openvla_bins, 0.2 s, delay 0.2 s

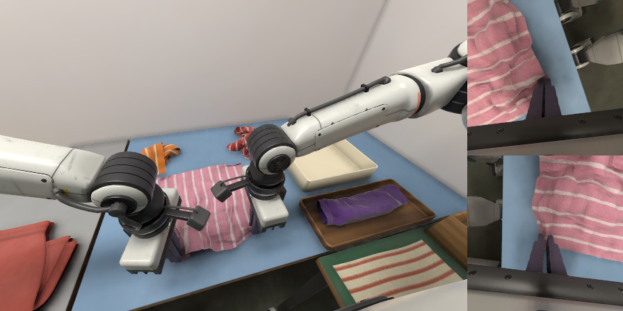R 55 183 433, 0 74 67, -24 -65 72, 7. L -131 226 384, 1 75 67, -2 67 -75, 2. Base. Head -15 42. Camera 438, 0 -74 -67

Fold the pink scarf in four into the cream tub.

127 128 128 128 128 128 8 128 128 128 128 128 128 8 128 128 128 128 128
